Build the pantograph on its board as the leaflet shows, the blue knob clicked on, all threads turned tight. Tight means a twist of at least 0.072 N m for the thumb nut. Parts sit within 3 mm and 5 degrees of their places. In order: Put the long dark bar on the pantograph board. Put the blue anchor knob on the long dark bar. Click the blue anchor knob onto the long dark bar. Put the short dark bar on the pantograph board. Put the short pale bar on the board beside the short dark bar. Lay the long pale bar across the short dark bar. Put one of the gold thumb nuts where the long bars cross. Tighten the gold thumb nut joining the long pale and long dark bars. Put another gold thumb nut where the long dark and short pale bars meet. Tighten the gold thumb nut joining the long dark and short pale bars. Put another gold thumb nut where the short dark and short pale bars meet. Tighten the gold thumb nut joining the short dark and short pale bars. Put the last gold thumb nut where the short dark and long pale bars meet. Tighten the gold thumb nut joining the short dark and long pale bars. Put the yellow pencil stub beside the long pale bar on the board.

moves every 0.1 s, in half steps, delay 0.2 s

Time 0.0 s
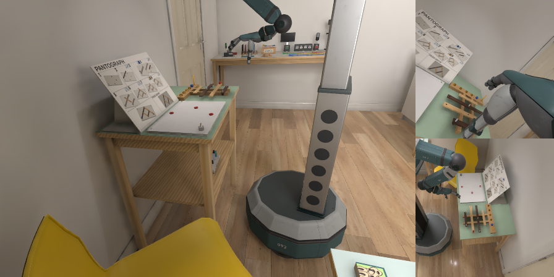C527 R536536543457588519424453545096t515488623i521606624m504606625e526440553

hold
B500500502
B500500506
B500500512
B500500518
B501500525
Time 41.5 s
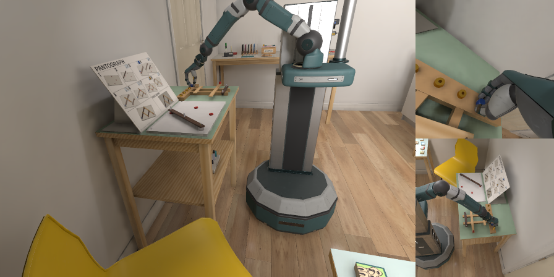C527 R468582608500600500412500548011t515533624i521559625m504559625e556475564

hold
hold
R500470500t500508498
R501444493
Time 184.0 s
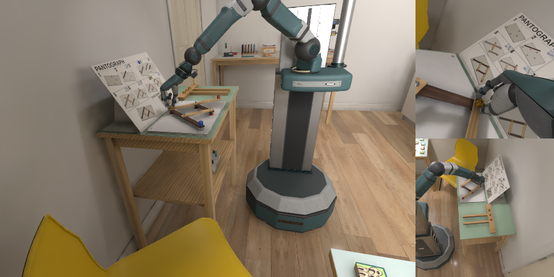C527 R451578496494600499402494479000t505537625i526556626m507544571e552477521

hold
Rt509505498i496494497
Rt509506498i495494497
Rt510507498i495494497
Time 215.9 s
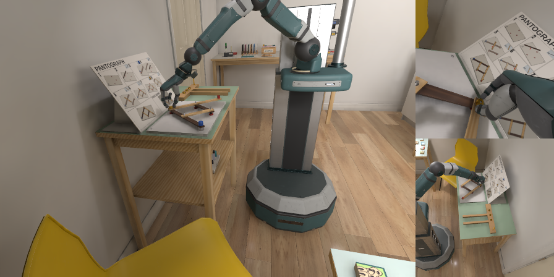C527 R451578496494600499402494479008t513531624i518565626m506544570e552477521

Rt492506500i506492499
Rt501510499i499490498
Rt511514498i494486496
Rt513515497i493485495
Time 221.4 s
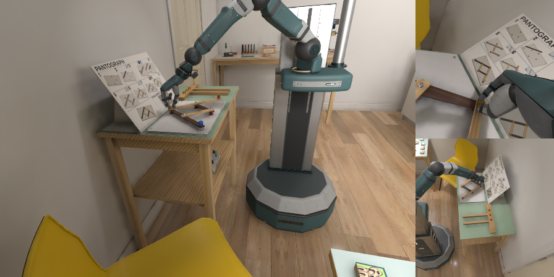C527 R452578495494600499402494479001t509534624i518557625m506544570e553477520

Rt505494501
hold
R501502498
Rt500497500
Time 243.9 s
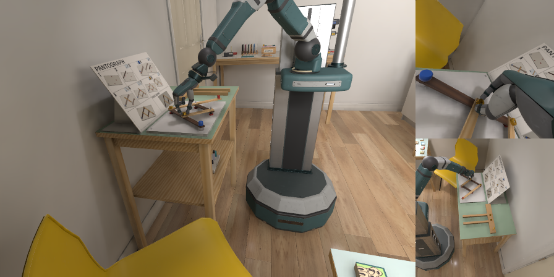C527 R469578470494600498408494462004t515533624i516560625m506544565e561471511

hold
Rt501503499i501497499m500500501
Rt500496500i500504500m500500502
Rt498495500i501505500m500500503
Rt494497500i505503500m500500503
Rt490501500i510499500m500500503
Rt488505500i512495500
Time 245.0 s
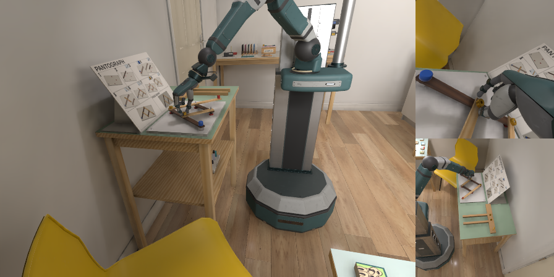C527 R469578470494600498408494462002t502535624i528559625m507544569e561471511

Rt508506499i496493498
Ri496494498m500500501
Rt508505499i496495498
Rt508505498i495495497
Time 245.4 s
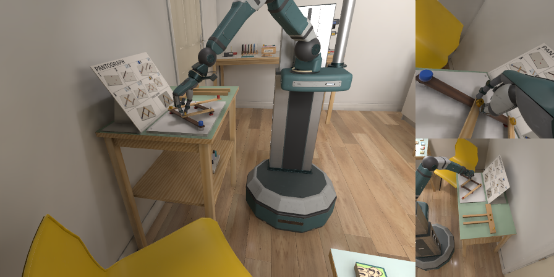C527 R469578470494600498408494462000t506537624i525556625m506544570e561471512

Rt509505498i495495497
Rt510506497i495494497
Rt510508497i496493497
Rt510509498i497492498m500500501
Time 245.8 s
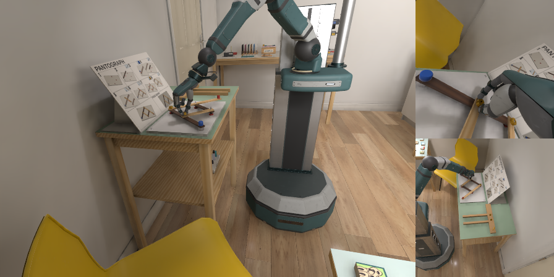C527 R469578470494600498408494462002t508534624i521558625m506544570e561471511

hold
Rt504499500i498501500
Rt502496500i499504500
Rt500495499i499505499
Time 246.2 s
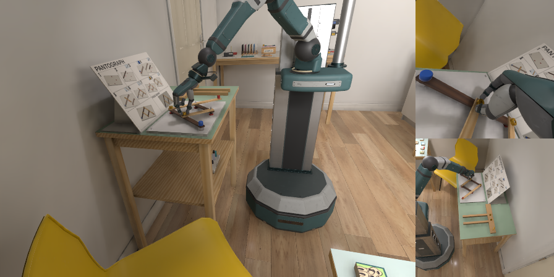C527 R469578470494600498408494462004t516533625i516560626m506544571e561471511

Rt496497500i503503500
Rt490500500i508500500
Rt486504500i512496500
Rt488506500i511494500
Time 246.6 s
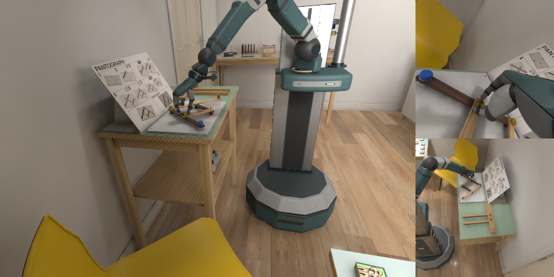C527 R469578470494600498408494462011t515528624i517564625m507544571e561471511

Rt494508499i505493499
Rt502509499i499492498
Rt507510499i495490498
Rt509507500
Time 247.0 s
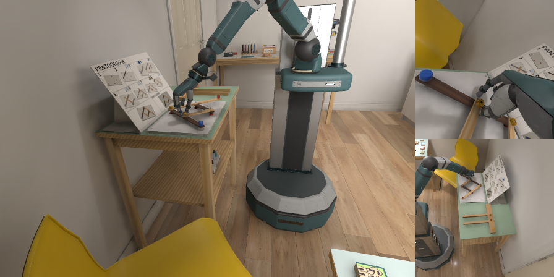C527 R469578470494600498408494462001t502535624i528558625m506544571e561471511

Ri496495499
Rt508505499i496495498
Rt508505498i496495497
Rt509506498i496495497
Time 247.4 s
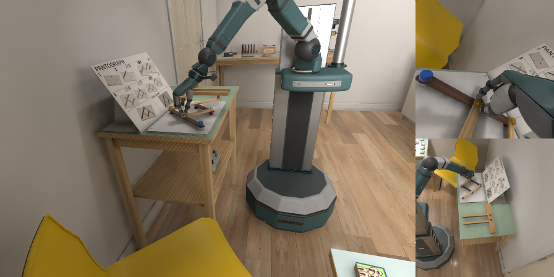C527 R469578470494600498408494462000t506536625i525556625m506544571e561471511

Rt509507497i495494497
Rt509507497i495493497
Rt509508497i496492497
hold
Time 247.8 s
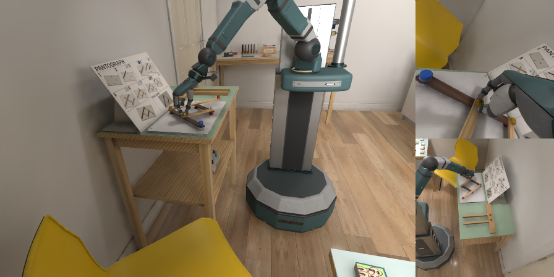C527 R469578470494600498408494462002t511534624i520559625m506544571e561471511

Rt503500500i498501500
Rt502497500i499503500
Rt501495500i499505500
R500500500t499496500i501504500
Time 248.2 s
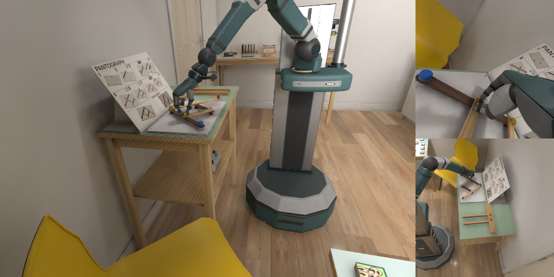C527 R469578470494600498408494462006t516532624i516561625m507544571e561471511

Rt493498500i506502500
Rt488503500i511498500
Rt487506500i512494500
Rt492507500i508493500
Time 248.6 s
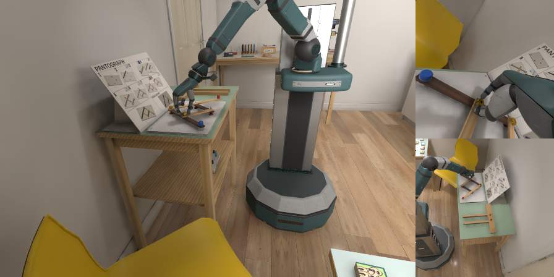C527 R469578470494600498408494462010t511529624i521564625m506544571e561471511

Rt499508499i501492499
Rt505510499i496490498
Rt507510498i494490497
Rt508506499i496494498
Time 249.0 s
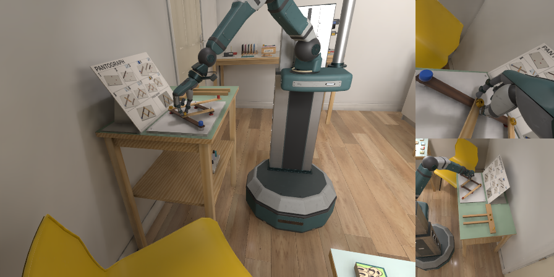C527 R469578470494600498408494462000t504536624i528557625m506544571e561471511

Ri496495498
Rt508505499i496495498
Rt509505498i496495497
Rt509506498i495495497
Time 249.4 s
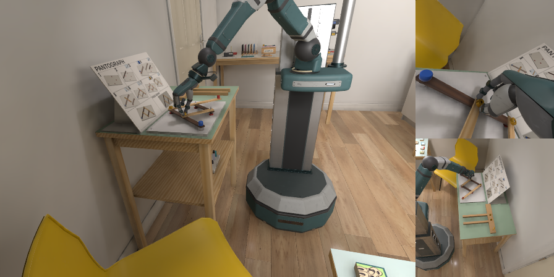C527 R469578470494600498408494462000t506537624i524556625m506544571e561471511

Rt510506498i495494497
Rt510508497
Ri498492497
Rt507509497
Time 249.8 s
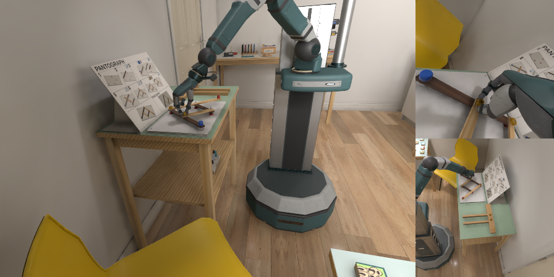C527 R469578470494600498408494462003t511533624i519559625m506544571e561471511

Rt503499500i498502500
Rt502496500i498505500
Rt501495500
Rt496497500i504503500
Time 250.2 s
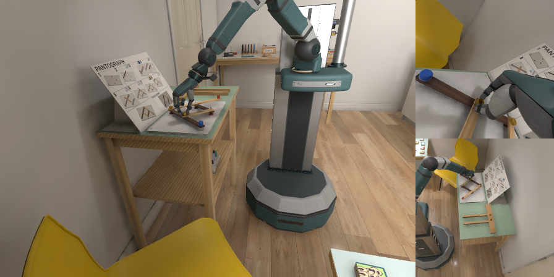C527 R469578470494600498408494462006t516532624i516561625m507544571e561471511

Rt490500500i509499500
Rt486505500i512495500
Rt489507500i510493500
Rt496508499i504493499
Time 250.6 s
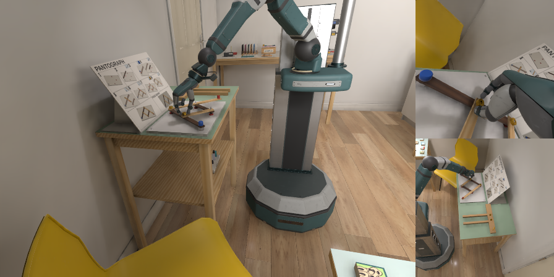C527 R469578470494600498408494462010t510529624i521564625m507544571e561471511

Rt504509499i498492498
Rt508510499i495490498
Rt508506500i495493499
Ri496494498
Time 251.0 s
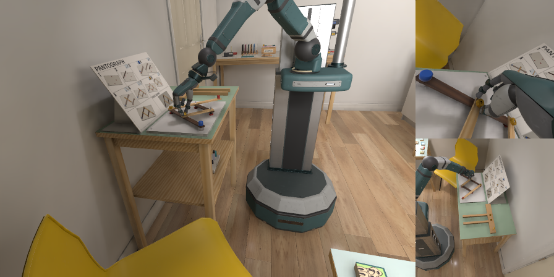C527 R469578470494600498408494462000t505537624i526555625m506544571e561471511

Rt507505499i496495498
R500502500t508505498i496495497
Rt510506498i496495497
Rt510506498i495494497
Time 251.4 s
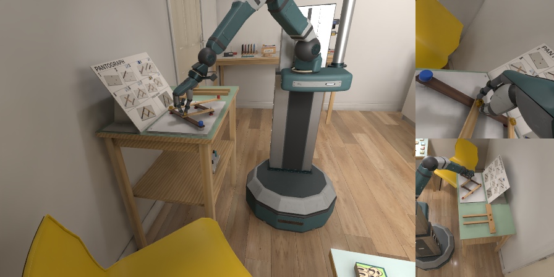C527 R469578470494600498408494462000t506536624i524556625m506544571e561471511

Rt510507497i496493497
Rt509508497i496492497
Rt508509497
Rt504500500i498501500
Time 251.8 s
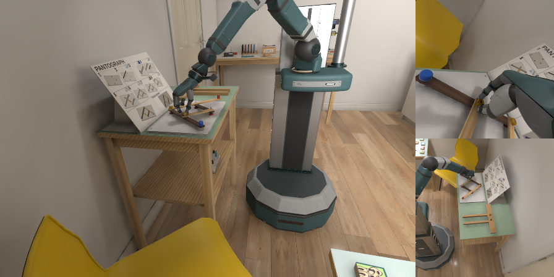C527 R469578470494600498408494462004t512533624i518560625m506544571e561471511

Rt503497500i500504500
Rt502496500i500505500
Rt498496500i502503500
Rt492499500i507501500
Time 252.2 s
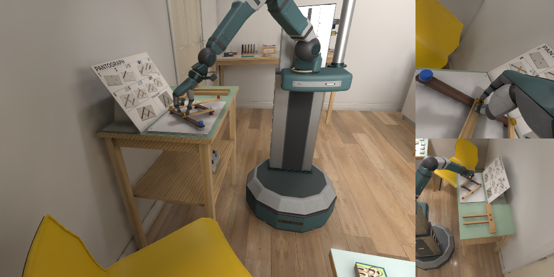C527 R469578470494600498408494462007t516531624i515562625m507544571e560471511

Rt487503500i511497500
Rt487506500i512494500
Rt493507500i507493500
Rt501509499i500492499
